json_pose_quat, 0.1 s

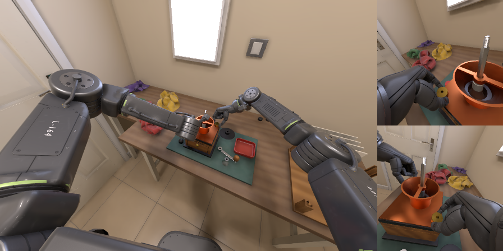R 613 -47 131, -37 23 -90, 53 85 0, 10, tips 13 23 104, 13 55 105, 5 38 53, -8 36 47, -18 34 43. L 539 82 130, 33 -28 -90, -64 -77 0, 11, tips 12 -23 104, 13 -56 105, 5 -38 53, -9 -35 47, -18 -35 43. Base. Camera 136 14 573, 70 13 -70, 18 -98 0
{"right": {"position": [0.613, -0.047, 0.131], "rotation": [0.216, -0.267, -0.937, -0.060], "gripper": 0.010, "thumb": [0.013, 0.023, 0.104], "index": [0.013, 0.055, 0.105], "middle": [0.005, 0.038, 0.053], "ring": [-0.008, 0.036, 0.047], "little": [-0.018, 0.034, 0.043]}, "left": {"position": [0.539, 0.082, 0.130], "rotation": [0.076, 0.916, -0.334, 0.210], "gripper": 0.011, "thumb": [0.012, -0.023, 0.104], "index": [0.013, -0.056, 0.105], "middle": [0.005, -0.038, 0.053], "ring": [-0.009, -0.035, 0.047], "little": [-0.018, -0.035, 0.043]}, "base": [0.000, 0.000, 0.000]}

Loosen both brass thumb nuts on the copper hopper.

{"right": {"position": [0.613, -0.048, 0.131], "rotation": [0.213, -0.314, -0.922, -0.071], "gripper": 0.000, "thumb": [0.013, 0.025, 0.104], "index": [0.013, 0.054, 0.104], "little": [-0.018, 0.035, 0.043]}, "left": {"position": [0.539, 0.083, 0.131], "rotation": [0.086, 0.899, -0.378, 0.205], "gripper": 0.008, "thumb": [0.011, -0.024, 0.104], "index": [0.013, -0.055, 0.105], "ring": [-0.009, -0.036, 0.047]}}
